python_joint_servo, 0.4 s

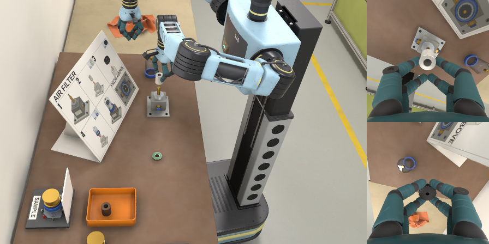R joints 112 74 -108 113 -83 91 -148, 428 -330 204, 0 0 -100, 100 10 0, 4, tips 20 -10 128, 19 11 129, -19 9 128, -19 -11 129. L joints 106 -2 -102 97 -75 76 21, 335 -100 168, 0 0 -100, 27 -96 0, 24, tips 19 19 131, 19 -21 131, -19 -7 127, -19 7 127. Torso joints 748. Base. Camera 629 1024 1109, -23 -66 -72, -96 25 8
right.servo_j([1.963, 1.291, -1.883, 1.967, -1.451, 1.589, -2.577])
right.gripper.move(0.004)
right.move_thumb(0.020, -0.010, 0.128)
right.move_index(0.019, 0.011, 0.129)
right.move_middle(-0.019, 0.009, 0.128)
right.move_ring(-0.019, -0.011, 0.129)
left.servo_j([1.857, -0.030, -1.784, 1.700, -1.309, 1.320, 0.374])
left.gripper.move(0.024)
left.move_thumb(0.019, 0.019, 0.131)
left.move_index(0.019, -0.021, 0.131)
left.move_middle(-0.019, -0.007, 0.127)
left.move_ring(-0.019, 0.007, 0.127)
torso.move(0.748)
base.move(0.000, 0.000, 0.000)

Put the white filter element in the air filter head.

right.gripper.move(0.000)
right.move_thumb(0.019, 0.002, 0.122)
right.move_index(0.019, -0.012, 0.116)
right.move_middle(-0.019, -0.012, 0.117)
right.move_ring(-0.019, 0.012, 0.116)
left.servo_j([1.824, -0.047, -1.824, 1.693, -1.344, 1.282, 0.383])
left.gripper.move(0.008)
left.move_thumb(0.019, 0.009, 0.128)
left.move_index(0.019, -0.004, 0.126)
left.move_middle(-0.019, -0.006, 0.126)
left.move_ring(-0.019, 0.006, 0.127)
